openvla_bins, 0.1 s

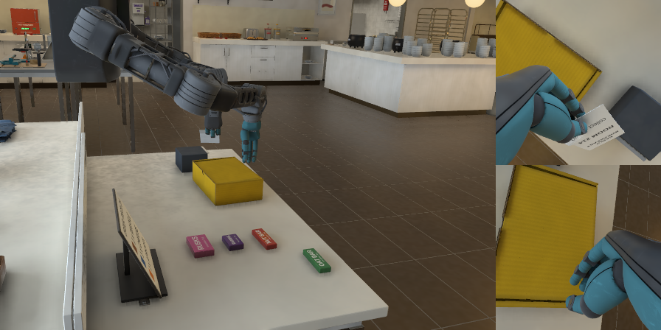R -7 -24 1602, -6 98 -17, 2 17 99, 15, tips 15 32 124, 21 62 126, 4 61 125, -12 62 122. L -146 -136 1780, -9 39 92, -2 -92 39, 0, tips 15 -45 123, 21 -56 125, 4 -56 124, -13 -52 122. Base. Camera 636, 4 -95 -32

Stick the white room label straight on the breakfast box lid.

128 128 128 128 128 128 40 128 128 128 128 128 128 128 128 128 128 128 128 130 130 123 129 150 136 0 128 128 128 128 128 128 128 128 128 128 128 128 128 128 128
